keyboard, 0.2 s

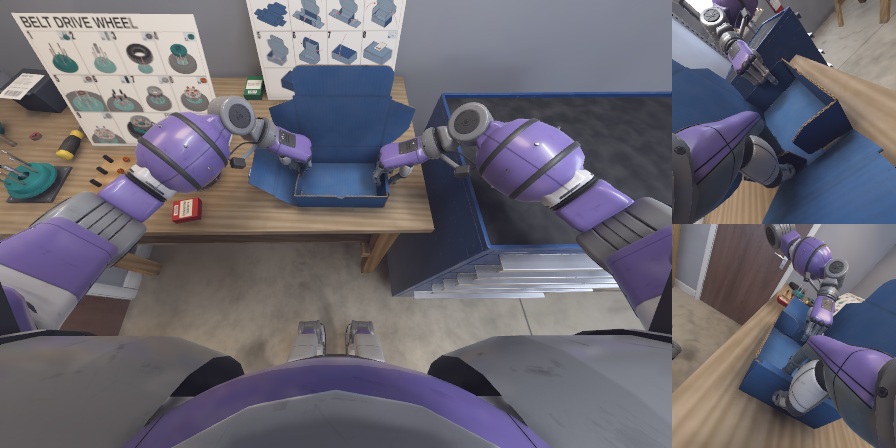R 125 490 341, -14 99 2, -99 -14 8, 1, tips 17 36 123, 20 58 124, 7 46 61, -10 43 56. L -97 502 395, -1 98 21, -100 0 -1, 0, tips 17 -40 123, 17 -53 124, 7 -46 61, -10 -43 56. Base. Head 0 66. Camera 536, 0 91 41, 100 0 0

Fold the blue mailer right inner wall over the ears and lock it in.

R> f10 l3 x1 thumb 0 -1 1 index 0 1 1
